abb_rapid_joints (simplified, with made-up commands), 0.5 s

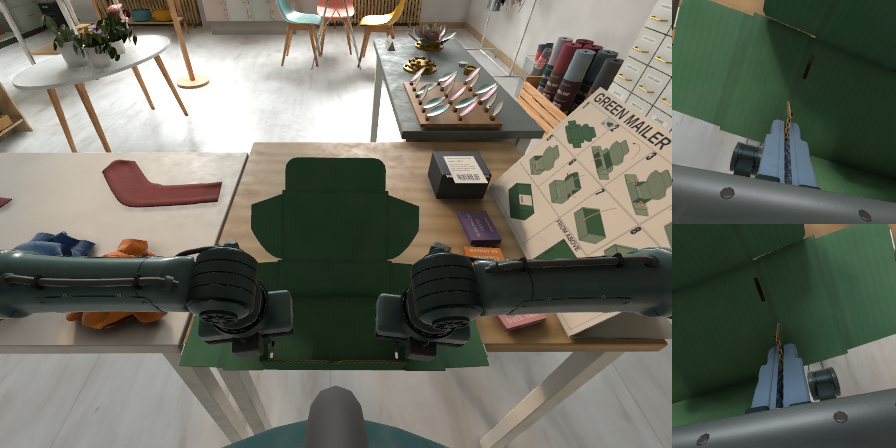R joints 70 39 -94 127 52 -86 97, 364 -108 53, 26 0 -96, -11 -99 -3, 2. L joints 69 39 -92 127 53 -87 96, 366 112 56, 25 0 -97, 11 -99 3, 2. Torso joints 415. Base. Head 0 43. Camera 112 0 528, 73 0 -68, 0 -100 0
T_ROB_R: MoveAbsJ [70.1,38.7,-94.4,126.9,52.0,-85.9,97.1], v10, fine, tool0;
T_ROB_R: g_MoveTo 2.4;
T_ROB_L: MoveAbsJ [68.9,39.4,-92.2,126.7,52.9,-87.2,95.6], v10, fine, tool0;
T_ROB_L: g_MoveTo 2.5;
Set_torso [414.7];
Set_base [0.0,0.0,0.0];
Set_head [0.0,43.1];

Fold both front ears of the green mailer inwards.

T_ROB_R: MoveAbsJ [77.0,32.3,-102.2,125.6,54.6,-83.0,61.1], v80, fine, tool0;
T_ROB_R: g_MoveTo 0.0;
T_ROB_L: MoveAbsJ [75.8,33.5,-100.3,126.4,53.8,-84.6,60.0], v80, fine, tool0;
T_ROB_L: g_MoveTo 0.0;
Set_torso [413.8];
